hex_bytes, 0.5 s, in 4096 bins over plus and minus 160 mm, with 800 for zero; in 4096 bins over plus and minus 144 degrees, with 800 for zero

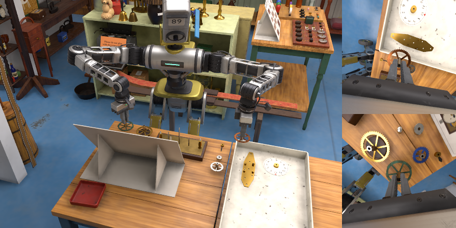R -232 980 1276, 0 100 0, -68 0 -73, 10. L 304 889 1069, 0 100 0, -20 0 -98, 11. Base. Camera 1049, 0 59 80, 100 0 0

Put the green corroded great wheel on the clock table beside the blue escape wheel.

7F680094F7FB802800C7D800800800800800800FEE800800800
